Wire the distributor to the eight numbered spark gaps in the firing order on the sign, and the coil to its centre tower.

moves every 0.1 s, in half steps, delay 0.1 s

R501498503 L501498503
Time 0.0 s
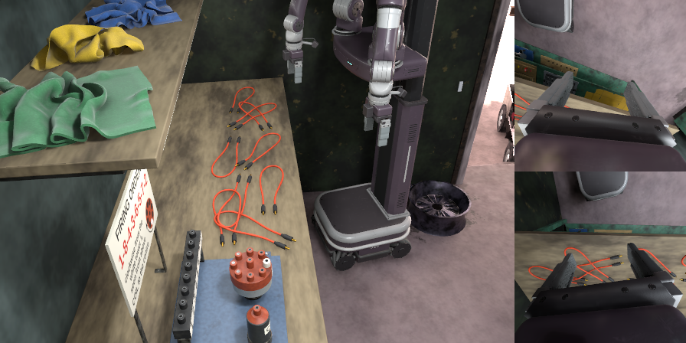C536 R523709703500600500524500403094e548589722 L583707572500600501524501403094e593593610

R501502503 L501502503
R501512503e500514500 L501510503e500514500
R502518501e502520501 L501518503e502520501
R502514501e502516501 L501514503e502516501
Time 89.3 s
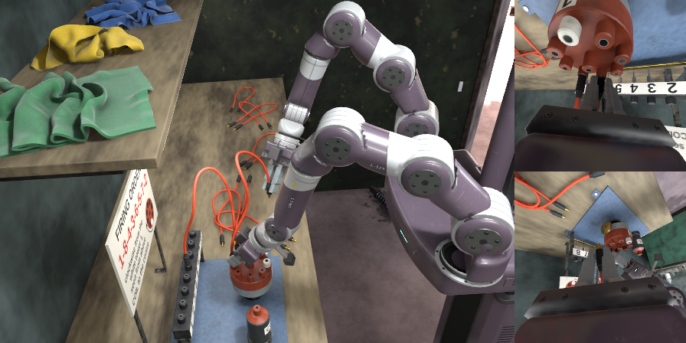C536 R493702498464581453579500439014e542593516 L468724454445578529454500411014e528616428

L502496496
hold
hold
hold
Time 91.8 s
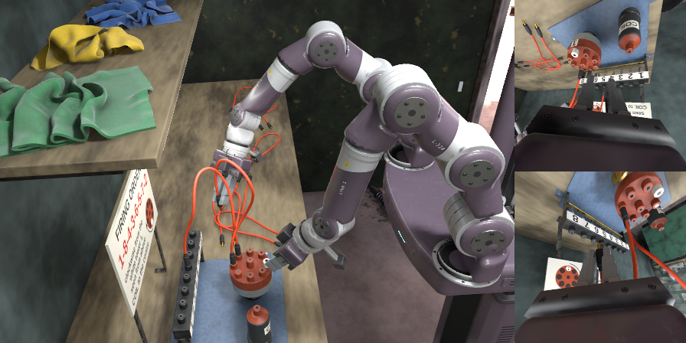C536 R458694476467581453581499441014e529600503 L496699427450581531448501415024e551588409

R439524434 L528496438495506493500
R457530447499502502500 L527496440494506490500
R471528463 L527496440492506489500
R482530478 L528498438492506489500
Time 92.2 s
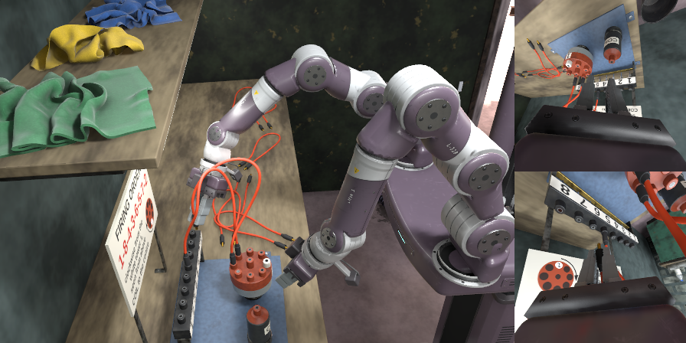C536 R445699462465581453580500440014e521611495 L502698414456585530444501417024e554585401

R489532486 L529498441492506489500
R494534490 L527498442489506490500
R498532495 L525498445489504490500
R498518499 L521498457491504491500
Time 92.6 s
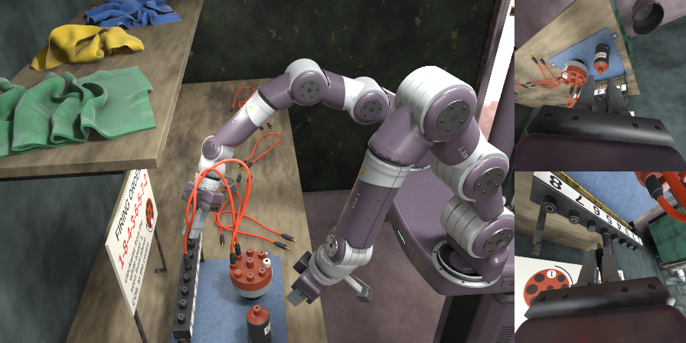C536 R441706458465581453579500439014e518618493 L507697402464589527440500420024e557583396

R502506501 L516498468493504492500
L511500483
L504500496
hold
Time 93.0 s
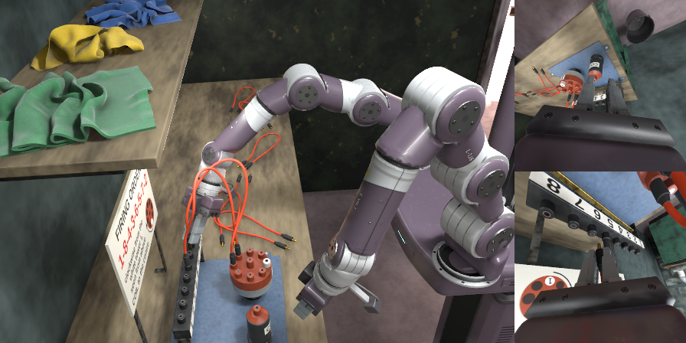C536 R441709458464581453579500439014e517620493 L510697395469592524438500421024e559583393

hold
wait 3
R504496502 L503498504
hold
hold
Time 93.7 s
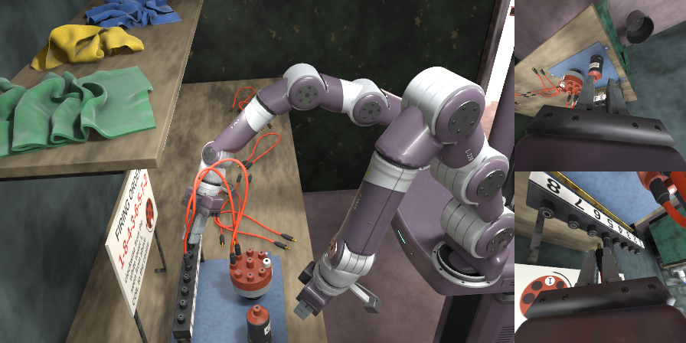C536 R441708458464581453579500439014e517620493 L510697395469592524438500421024e559583394

hold
R497508505 L502498501
R493516510
R492518512
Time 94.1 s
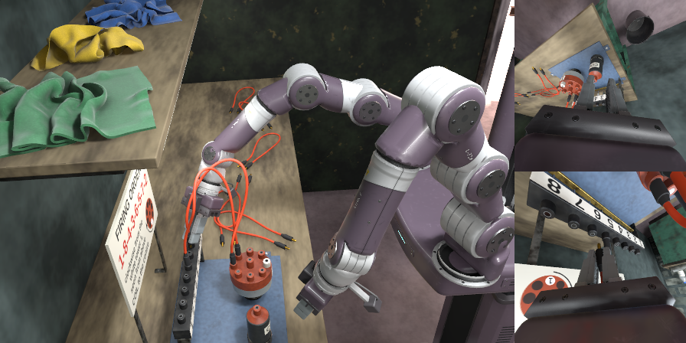C536 R441709458464581453579500439014e517620493 L510697395469592524438500421024e559582394

R493518510
R497518505
R501518503
R502518501
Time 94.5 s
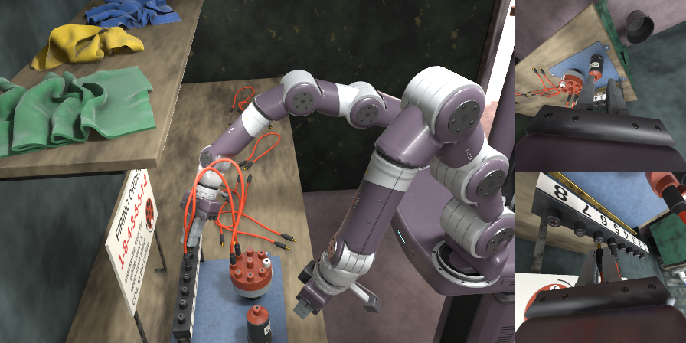C536 R439714460465581453580500439014e515624494 L510697395469592524438500421024e559582394

R502520501
R504524502
R503526504503502499500
R503526504504502497500
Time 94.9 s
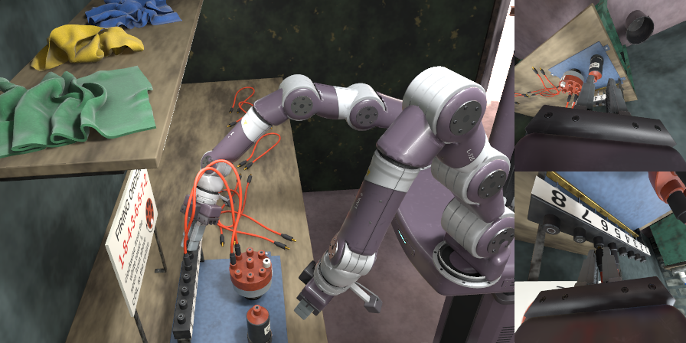C536 R439717459464580453579500439014e514627494 L510697395469592524438500421024e559582394

R504530502
R502534501504500496500
R502538501
R502542501
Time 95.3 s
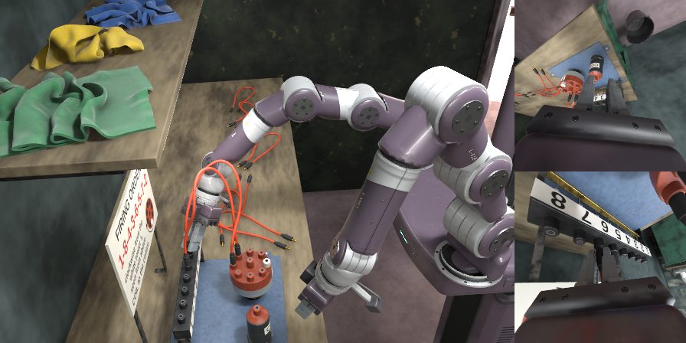C536 R439717459463580453579501439014e513628493 L511697395469592524438500421024e558583394

R502540501504500496500
hold
R502534501
R503516504502500496500
